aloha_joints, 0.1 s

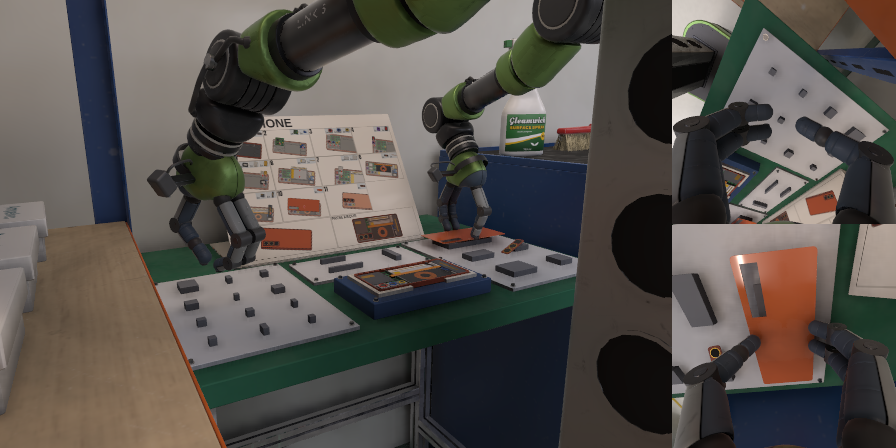R joints 3 16 54 -2 -109 -2, 462 -242 33, 1 0 -100, 100 0 1, 53, tips 0 -35 145, 12 35 146, -12 35 146. L joints 16 -32 109 -14 -39 -159, 296 300 85, 0 0 -100, 87 49 0, 22, tips 0 20 130, 12 -19 131, -12 -19 131. Torso joints 824. Base. Camera -282 428 271, 87 -44 -23, -46 -89 -2
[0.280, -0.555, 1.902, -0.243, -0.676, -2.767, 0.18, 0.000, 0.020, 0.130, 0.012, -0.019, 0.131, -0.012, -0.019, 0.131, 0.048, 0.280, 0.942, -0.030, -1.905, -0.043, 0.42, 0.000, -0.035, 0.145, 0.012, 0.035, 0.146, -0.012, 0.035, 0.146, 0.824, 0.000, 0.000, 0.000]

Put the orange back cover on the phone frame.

[0.280, -0.555, 1.901, -0.243, -0.676, -2.767, 0.18, 0.000, 0.021, 0.130, 0.012, -0.019, 0.131, -0.012, -0.019, 0.130, 0.048, 0.255, 1.028, -0.030, -1.967, -0.045, 0.30, 0.000, -0.032, 0.145, 0.012, 0.031, 0.146, -0.012, 0.032, 0.146, 0.824, 0.000, 0.000, 0.000]
